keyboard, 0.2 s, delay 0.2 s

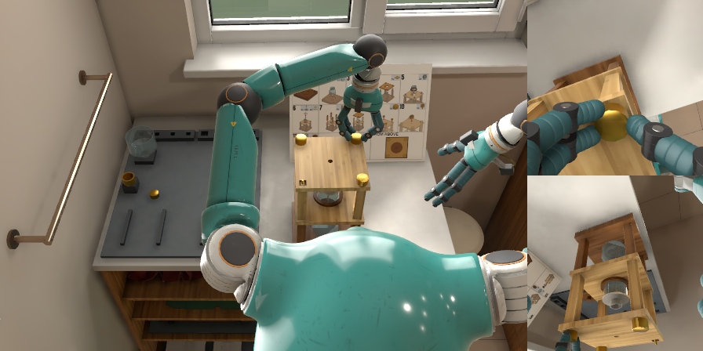R 355 838 764, -51 84 19, -35 0 -94, 126, tips 0 -75 146, 12 74 147, -12 74 147. L 199 864 923, -1 100 -1, 91 0 -42, 17, tips 0 17 144, 12 -16 146, -12 -18 146. Base. Camera 1971, -3 74 68, 100 4 0

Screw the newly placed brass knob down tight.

L> s2 e19 x15
